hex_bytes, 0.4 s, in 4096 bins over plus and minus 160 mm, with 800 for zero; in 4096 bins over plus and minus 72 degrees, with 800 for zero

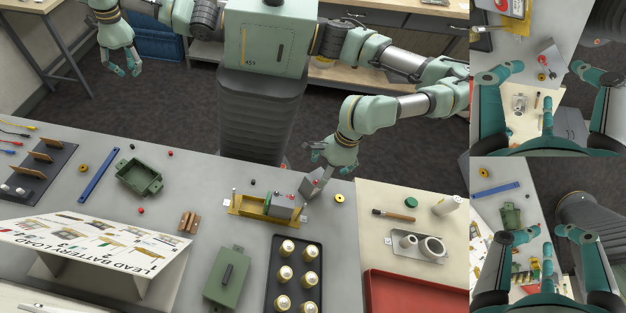R -309 478 651, 0 100 0, 85 0 53, 27, tips 0 -22 146, 19 11 147, -19 10 146. L 283 626 391, 0 100 1, -51 -1 86, 85, tips 0 50 146, 43 -25 147, -44 -25 147. Base. Camera 776, 2 82 57, 100 -2 0

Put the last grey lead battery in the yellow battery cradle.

8057FB803800800800CE98008008008008008008008008008017FB856800800800676800800800800800800800800800800800800
